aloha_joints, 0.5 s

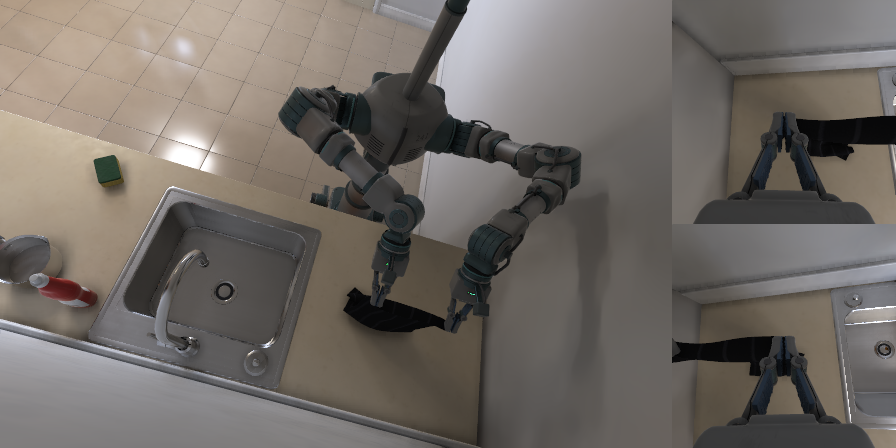R joints 138 14 -116 78 -78 66 -110, 632 -38 315, 62 3 -78, -11 -99 -12, 2. L joints 140 22 -124 79 104 -62 40, 660 144 311, 63 1 -78, -13 -98 -13, 2. Torso joints 331. Base. Camera 832 -240 1076, -43 9 -90, -14 98 17
[2.441, 0.388, -2.168, 1.374, 1.813, -1.077, 0.703, 0.02, 2.403, 0.236, -2.027, 1.355, -1.355, 1.150, -1.925, 0.02, 0.331, 0.000, 0.000, 0.000]

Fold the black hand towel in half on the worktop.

[2.549, 0.393, -2.165, 1.311, 1.683, -0.968, 0.771, 0.00, 2.487, 0.165, -2.028, 1.194, -1.501, 1.069, -1.989, 0.00, 0.331, 0.000, 0.000, 0.000]
